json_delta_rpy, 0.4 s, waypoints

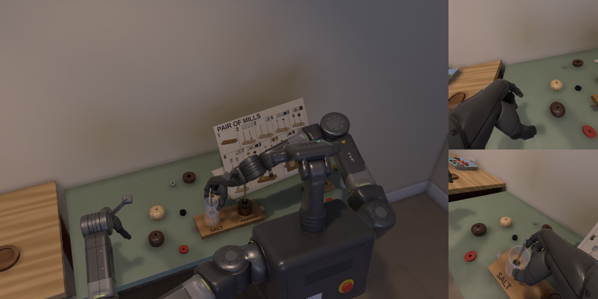R 421 149 112, -15 36 -92, 92 39 0, 29, tips 16 17 125, 15 77 125, 6 45 63, -10 43 56, -22 42 51. L 373 474 174, 11 -37 -92, -96 -30 0, 47, tips 15 -4 124, 15 -89 125, 7 -43 74, -10 -40 66, -21 -39 59. Base. Camera -531 452 1164, 73 -27 -63, -36 -93 -2

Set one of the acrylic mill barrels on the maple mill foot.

{"right": {"position": {"x": 0.5, "y": -1.1, "z": 2.1}, "rotation": {"roll": -0.1, "pitch": -0.2, "yaw": -1.7}, "grip": 0.33, "thumb": {"thumb_x": -0.1, "thumb_y": -2.1, "thumb_z": 0.2}, "index": {"index_x": -0.2, "index_y": 2.1, "index_z": 0.2}, "middle": {"middle_x": 0.0, "middle_y": -0.5, "middle_z": 0.7}, "ring": {"ring_x": -0.2, "ring_y": -0.2, "ring_z": 0.1}, "little": {"little_x": 0.5, "little_y": -0.4, "little_z": 0.4}}, "left": {"position": {"x": -0.1, "y": 0.0, "z": 0.0}, "thumb": {"thumb_x": -0.5, "thumb_y": -0.3, "thumb_z": 0.0}, "index": {"index_x": 0.0, "index_y": -0.5, "index_z": 0.0}, "middle": {"middle_x": 0.0, "middle_y": 0.0, "middle_z": 0.1}, "ring": {"ring_x": 0.0, "ring_y": 0.0, "ring_z": 0.1}, "little": {"little_x": -0.1, "little_y": 0.1, "little_z": -0.2}}, "base": {"forward": 0.0, "left": -0.1, "turn_left": 0.0}}
